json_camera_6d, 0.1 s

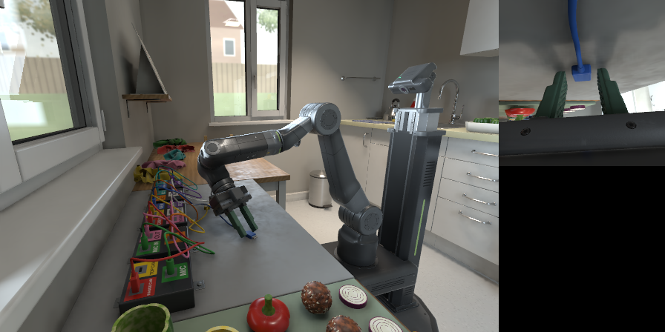R -4 175 667, 51 80 -31, 71 -19 68, 33. Base. Camera 1103, -2 -97 -25
{"arm": {"position": [-0.004, 0.175, 0.667], "rotation": [-0.481, 0.569, 0.667, 0.713, -0.189, 0.676], "gripper": 0.033}, "base": [0.000, 0.000, 0.000]}

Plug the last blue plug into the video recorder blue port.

{"arm": {"position": [-0.003, 0.178, 0.668], "rotation": [-0.482, 0.568, 0.667, 0.713, -0.188, 0.675], "gripper": 0.000}, "base": [0.000, 0.000, 0.000]}
